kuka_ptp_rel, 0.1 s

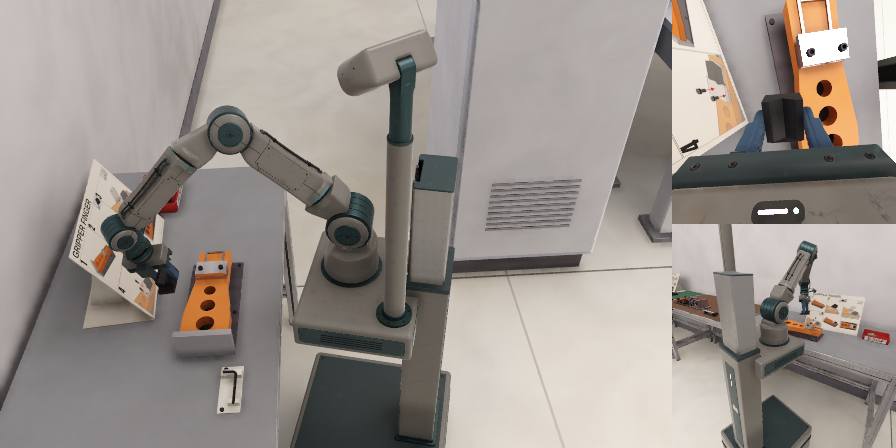R joints -4 41 28 93 -30 72 125, 525 153 146, -17 -32 -93, -97 -13 22, 43. Torso joints 545. Base. Camera -200 1219 1356, 18 -73 -66, -98 -21 -4

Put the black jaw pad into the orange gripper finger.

PTP_REL {A1 3.02, A2 -3.36, A3 -0.07, A4 5.31, A5 -1.24, A6 -5.44, A7 -0.98}
GRIP(33.3)
SET_torso({t1 -1.3})
